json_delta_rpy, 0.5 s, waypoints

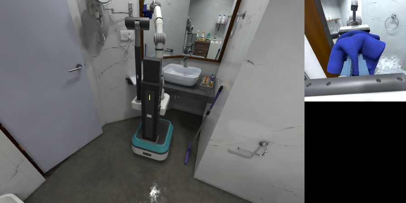R 517 266 1482, 76 62 -18, 63 -78 0, 12. Base. Camera -1083 -277 1434, 80 23 -56, 30 -95 3

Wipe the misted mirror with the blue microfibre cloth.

{"arm": {"position": {"x": 4.1, "y": 3.0, "z": -0.5}, "rotation": {"roll": 0.0, "pitch": 0.1, "yaw": -0.1}, "grip": 0.06}, "base": {"forward": 0.4, "left": 0.0, "turn_left": 0.0}}
